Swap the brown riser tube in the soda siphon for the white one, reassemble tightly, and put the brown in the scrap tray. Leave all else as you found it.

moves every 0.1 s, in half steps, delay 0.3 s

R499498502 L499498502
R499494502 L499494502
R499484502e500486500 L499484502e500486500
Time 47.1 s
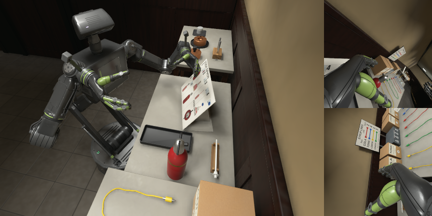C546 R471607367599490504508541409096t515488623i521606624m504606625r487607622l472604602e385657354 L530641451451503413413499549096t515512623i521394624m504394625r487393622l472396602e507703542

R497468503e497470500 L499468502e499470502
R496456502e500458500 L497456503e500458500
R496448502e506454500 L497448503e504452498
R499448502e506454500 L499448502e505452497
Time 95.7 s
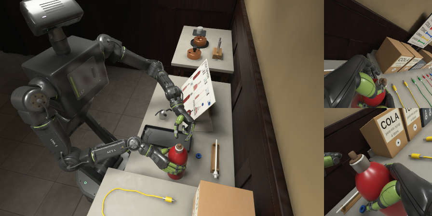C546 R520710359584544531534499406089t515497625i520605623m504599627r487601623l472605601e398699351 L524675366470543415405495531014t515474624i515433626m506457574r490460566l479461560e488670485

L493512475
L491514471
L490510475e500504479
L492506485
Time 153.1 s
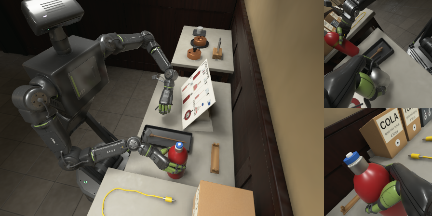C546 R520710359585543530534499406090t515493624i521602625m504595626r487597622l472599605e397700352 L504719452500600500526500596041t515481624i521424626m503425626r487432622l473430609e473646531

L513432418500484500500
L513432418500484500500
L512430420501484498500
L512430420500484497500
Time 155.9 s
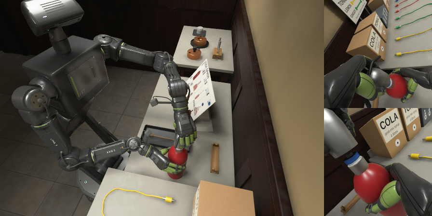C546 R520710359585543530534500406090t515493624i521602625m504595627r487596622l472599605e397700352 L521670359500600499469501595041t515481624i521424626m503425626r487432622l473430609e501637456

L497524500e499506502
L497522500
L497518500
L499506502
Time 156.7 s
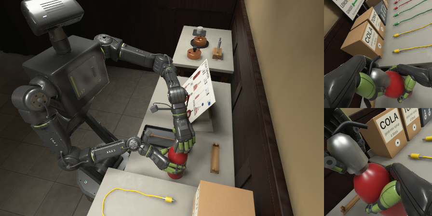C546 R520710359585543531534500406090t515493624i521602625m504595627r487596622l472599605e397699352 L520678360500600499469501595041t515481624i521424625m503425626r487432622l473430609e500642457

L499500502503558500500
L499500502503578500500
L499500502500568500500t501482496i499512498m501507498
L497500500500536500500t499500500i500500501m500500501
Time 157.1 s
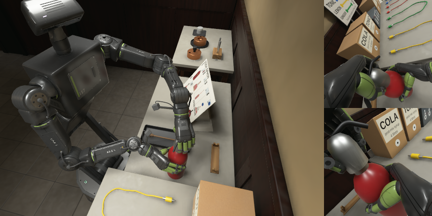C546 R520710359585543530534500406090t515493624i521602625m504595627r487596622l472599605e397699352 L520678360500600500485500599041t515481624i521424625m503425625r487432622l473430609e500642456

Lt500502500i500498500m500498500r500498500l500498500
Lt500503500i500496500m500495500r500495500l500495500
Lt500505499i500495499m500494499r500489500l500489500
Lt500504500m501496500
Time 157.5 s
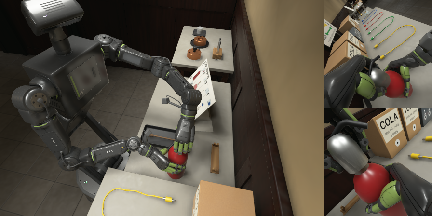C546 R520710359585543530534500406090t515493624i521602625m504595627r487596622l472599605e397700352 L520678359500600500524500597043t516483624i521423626m503425626r487432622l473430609e498642450

Lt500501500i500501500m501500500
hold
L506492502493498502500t500511500i500490500m500489500r500486500l500487498
L521486503483496504500t500520500i500479500m500479500r500480500l499480495
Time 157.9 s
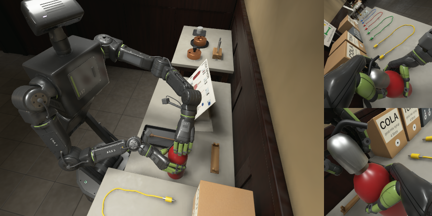C546 R520710359585543530534500406090t515493624i521602625m504595627r487596622l472599605e397700352 L520679359500600500524500597053t515487624i521418625m504419625r487422622l473420610e498642450

L533480489475494505500t500520500i500481500m500480500r500480499
L543476463471492506500i500489499
L534474442471492506500i500497500
R499498502 L520474435472494505500t499499500
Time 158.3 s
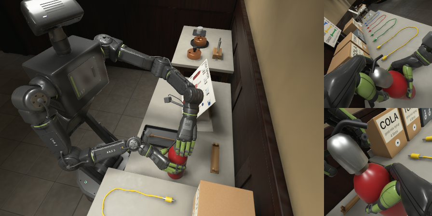C546 R520710359585543531534500406090t515493624i521602625m504595627r487596622l472599605e397699352 L523677359498600492522508597080t515500625i521405626m504406626r487406622l472404607e499642451

L499474438470494503500
L481476446470492503500t498497501
Rt499538501i499486503r501493501 L464482456477490502500
L451490465489488501500t499497501e499520513
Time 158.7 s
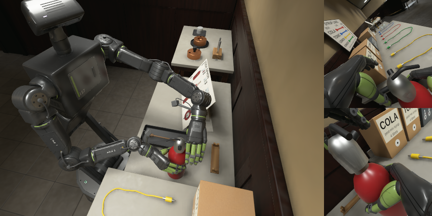C546 R520710359585543530534500406090t515493624i521602625m504595627r487596622l472599605e397699352 L530672346495595471516530594095t516509624i521398626m504399626r487399621l472399604e496643443

L442498481497486500500t501496501
L438500499500486500500
L439500518499486502500t503497501
L446500538499486502500
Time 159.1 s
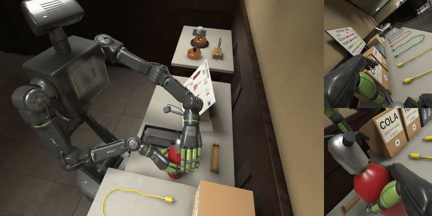C546 R520710359585543530534500406090t514493624i520601625m504595627r487596623l472599605e397700352 L522669336496591458508542590094t513509624i521399626m504399626r487399621l472399604e494648443

L461500554499484502500t504500500
L477500562500484500500t504502500
L499500565502486501500
L519500564500486503500t502504499
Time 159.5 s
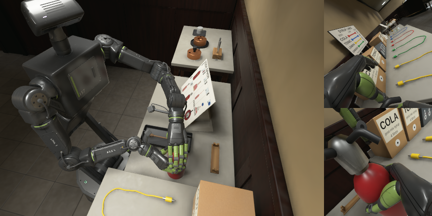C546 R520710359585543530534500406090t514493624i520601625m504595627r487596623l472599605e397700352 L511669341501591458499542591090t513504625i521399626m504399626r487399621l472399604e497651454

L538498557499486502500t501504499
L553500546500486500500t500505499
L564498527501486498500t498504499
L570500508501484498500t497503499
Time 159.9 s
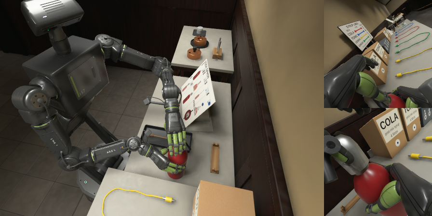C546 R520710359585543530534500406090t514493624i520601625m504595627r487596623l472599605e397700352 L512670355505591458488542590090t518505625i521399626m504399626r487399621l472399604e498653468

L566498486500484500500t496501499e504486474
L559498469500486500500e504484456
L546498453500486500500t496500500e500488442
L529498443500486497500t496499500
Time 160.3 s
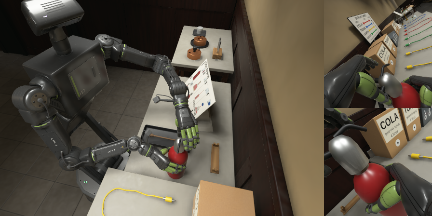C546 R520710359585544530534500406090t514493624i520601625m504595627r487596623l472599605e397700352 L527670359510591459478542588095t518509624i521399626m504399626r487399621l472399604e499653472

L509496438500486497500
L490496438498484499500t498496501
L472498444498484499500t500495501
L454498455498486499500
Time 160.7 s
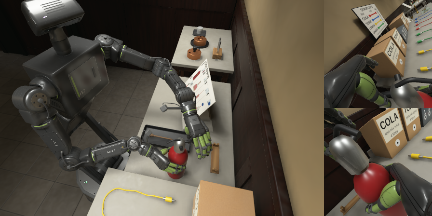C546 R520710359585544530534500406090t515493624i520601625m504595627r487596623l472599605e397700352 L536670349514591461469542585096t514511623i521399626m504399626r487399621l472399604e499650461

L441498473500486500500t503495502
Ri501487503r500494501 L434498493500484500500
L436500513500484500500t505498501
L441500534500484500500e494526522
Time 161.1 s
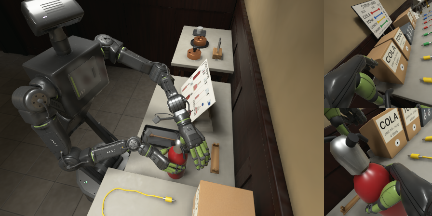C546 R520710359585543530534500406090t515493624i520601625m504595627r487596623l472599605e397700352 L530670338519591462460542581093t511508624i521399626m504399626r487399621l472399604e496651450

L455500551500484500500t505501500e501522535
L470500562500486500500t503503500
L489502567500486500500t502504499
L510500570500486500500t501505499
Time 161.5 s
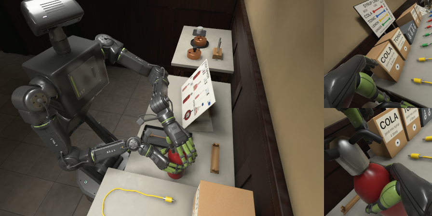C546 R520710359585543530534500406090t514493624i521602625m504595627r487597623l472599605e397700352 L518670342523591465451542576089t515503625i521399626m504399626r487399621l472399604e494656451

L524500561502484501500t499505499
L528500543502484501500
L521492524505484504500t497490500i500509500m500511500r500513500l501509504
L512478508509482511500t496489500
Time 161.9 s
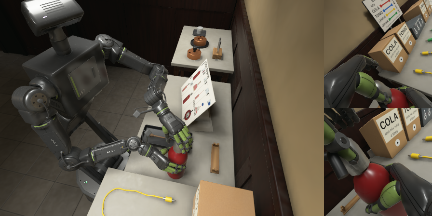C546 R520710359585543530534500406090t514493624i521602625m504595627r487597623l472599605e397700352 L518670356527590467443543570092t518506625i521399626m504399626r487399621l472399604e495660461

L503466497512480516500t497489499i500509499m500511499r500512500l501509504
L501466496514480517500t498491499i500508499r500505500
L501466498515480519500t498495500i500503500m500505500r500504500l500504501
L501466498515480519500t499496500i500505500m500504500l500504501e504454453
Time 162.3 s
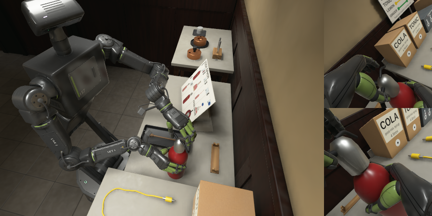C546 R520710359585543530534500406090t514493624i521602625m504595627r487597623l472599605e397700352 L522668361525593474431536563076t517499625i521408626m504409626r487410621l472407608e495659462

L500470497514478517500t500495500i500501500m500501500e501454453
L498478496514478517500t501489500i500505500m500501500l500501500
L495490496514480517500t500497500i500501500m500502500
L492500493514480517500t500502500i500501500m500502500
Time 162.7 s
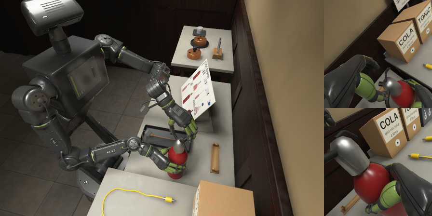C546 R520710359585543531534500406090t514493624i521602625m504595627r487597623l472599605e397700352 L522661360514598488418519554063t515492624i521413626m504414625r487415621l473413609e496651452

L494506495511484515500m500501500
Rt501538501 L497502497505492507500
hold
hold
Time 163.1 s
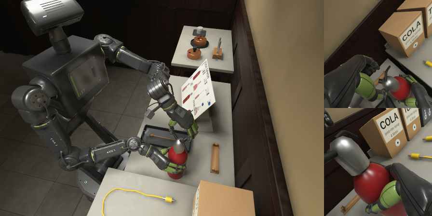C546 R520710359585543531534500406090t514493624i521602625m504595627r487597623l472599605e397699352 L520660359502600499409502542057t515488624i521416625m504416625r487415621l473413609e495644442

L497498503
L497510503500494500500t500499500i500501500m500501500r500501500l500501500
L497532503500486500500
L497552500500484500500
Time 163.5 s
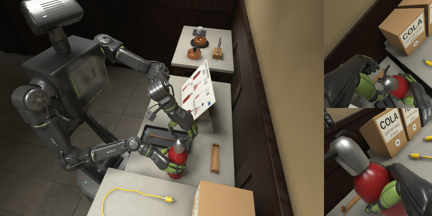C546 R520710359585543531534500406090t514493624i521602625m504595627r487597623l472599605e397699352 L520661359500600500408500540059t515490624i521416625m504416625r487415621l473413609e494643440

L497564500
L496564502
L497556503
L499538502
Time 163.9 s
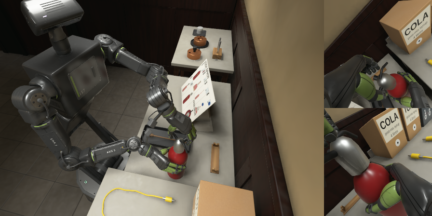C546 R520710359585543531534500406090t514493624i521602625m504595627r487597623l472599605e397699352 L520669359500600500405500532058t515490624i521416625m504416625r487416621l473414609e493647439

L499518502
hold
hold
Lt500488500i500512500m500512500r500512500l500511500
